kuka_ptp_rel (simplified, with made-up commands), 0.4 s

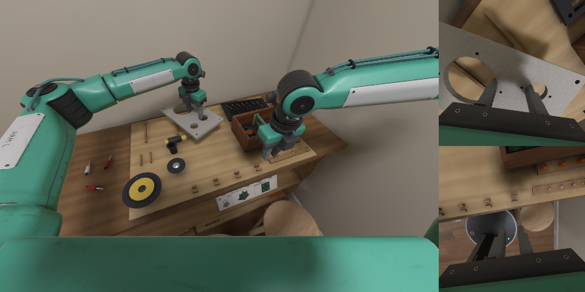R joints 119 44 -109 133 106 -78 63, 400 -159 169, 0 0 -100, 35 -94 0, 22. L joints 90 25 -88 81 90 -92 21, 671 108 115, 0 0 -100, -57 -82 0, 53. Torso joints 553. Base. Head 0 50. Camera 133 0 539, 63 0 -77, 0 -100 0

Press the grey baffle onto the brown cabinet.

R: PTP_REL {A1 0.14, A2 0.00, A3 0.11, A4 -0.05, A5 0.22, A6 -0.12, A7 -0.05}
L: PTP_REL {A1 0.93, A2 -4.71, A3 -0.38, A4 -1.42, A5 1.00, A6 -0.11, A7 -13.02}
L: GRIP(42.9)
SET_torso({t1 -1.4})
